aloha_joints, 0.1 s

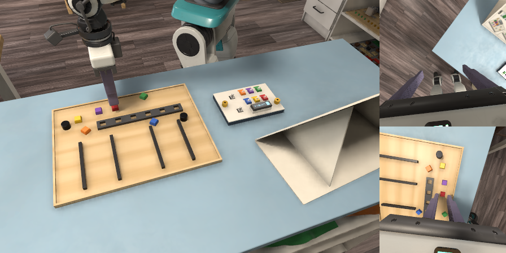R joints 105 58 103 101 86 63 -21, -49 -636 56, 0 0 -100, -69 72 0, 28. L joints 99 12 -87 88 99 -95 77, 441 0 234, 0 0 -100, 0 -100 0, 128. Torso joints 390. Base. Camera 342 -1037 552, -25 60 -76, 91 41 3
[1.725, 0.209, -1.517, 1.539, 1.720, -1.661, 1.342, 1.00, 1.835, 1.020, 1.794, 1.760, 1.509, 1.107, -0.367, 0.22, 0.390, 0.000, 0.000, 0.000]

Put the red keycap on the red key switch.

[1.725, 0.209, -1.517, 1.539, 1.720, -1.661, 1.342, 1.00, 1.834, 1.024, 1.804, 1.757, 1.511, 1.097, -0.368, 0.22, 0.390, 0.000, 0.000, 0.000]
